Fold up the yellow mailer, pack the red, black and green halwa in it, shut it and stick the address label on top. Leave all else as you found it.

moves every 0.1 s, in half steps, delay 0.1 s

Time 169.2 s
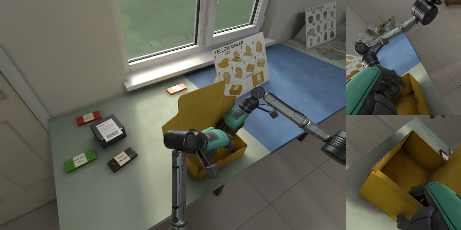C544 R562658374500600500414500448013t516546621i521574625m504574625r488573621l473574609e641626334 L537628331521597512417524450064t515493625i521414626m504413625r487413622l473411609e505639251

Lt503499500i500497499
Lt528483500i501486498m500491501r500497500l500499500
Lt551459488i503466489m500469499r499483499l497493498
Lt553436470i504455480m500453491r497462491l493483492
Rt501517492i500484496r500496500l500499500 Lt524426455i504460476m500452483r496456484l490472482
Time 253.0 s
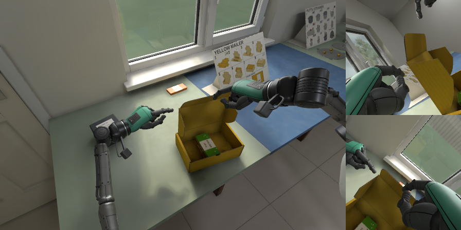C544 R543592346487597520446476581000t533578594i529610621m505541564r490537559l478537555e633598329 L492627370560567543446574461000t533422595i529390622m505460564r490462559l478463555e469627264

L535508513
R498498499 L506502500500502500500
L499500498
hold
hold
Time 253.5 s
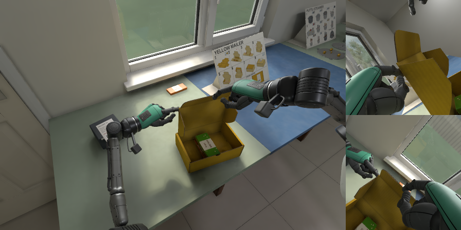C544 R543592346487597520446476580000t533578594i529610621m505541564r490537559l478537555e633598329 L496628372562567541444574463000t533422595i529390622m505460564r490462559l478463555e471627267

L501500498
L504500491500498500500
L507502479500500500500
L510502468500506500500
R502514493 L512498459496508507500
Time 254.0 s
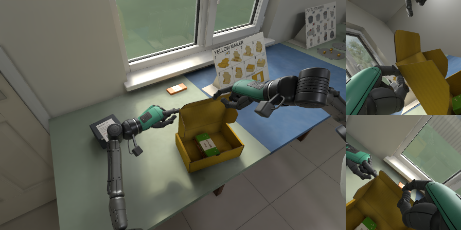C544 R543592346487597520446476580000t533578594i529610621m505541564r490537559l478537555e633598329 L497628368562567541444574464000t533422595i529390622m505460564r490462559l478463555e470629263

R507534481 L511494456488508518500i500499499
R510550475 L510494454484506525500
R509552473e523526494 L509496456486502525500i501500499
R508554475e523524492 L507498467488500518500
R507556479 L505500480492500510500
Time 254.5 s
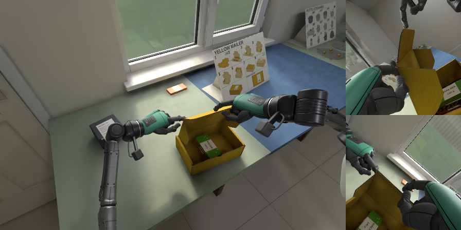C544 R545604341486597520446476580000t533578594i529610621m505541564r490537559l478537555e638605327 L499628357550581531431559458000t533422595i528389621m505460564r490462559l478463555e463625255

R507552479 L502500491495502505500i501502501
R507546479 L500502494497502505500i500501501
R507540479i499498501 L501500496i500500501
R505542482 L501498496499500502500
R504546491 L499500496499500502500
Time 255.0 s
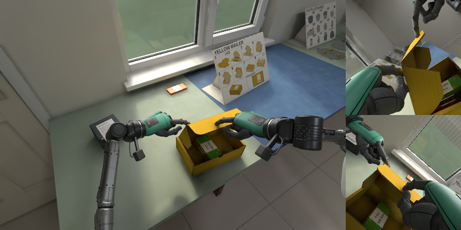C544 R546615336486597521446475580000t533578594i529611620m505541564r490537559l478537555e642611324 L499628355547584528428555457000t533422595i529390622m505460564r490462559l478463555e462624254

R501550498i500497502 L499500496499500502500
R500550506 L501500496499500502500
R497550511 L501500496499500502500
R495544518i500498501 L501500496497500503500
R493542519i500496501 L502502493497500505500
